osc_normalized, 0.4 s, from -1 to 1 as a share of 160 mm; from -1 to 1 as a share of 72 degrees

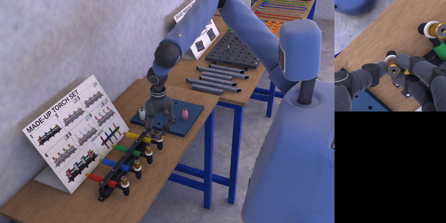R 572 30 88, 2 2 -100, 64 77 3, 6, tips 0 -14 176, 15 16 177, -15 13 177. Base. Camera -79 963 998, 45 -68 -58, -86 -52 -5

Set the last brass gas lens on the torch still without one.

[-0.005, 0.011, -0.002, 0.002, -0.004, -0.316, 1.00, 0.000, 0.000, 0.000, 0.000, 0.000, 0.000, 0.000, 0.000, 0.000, 0.000, 0.000, 0.000]
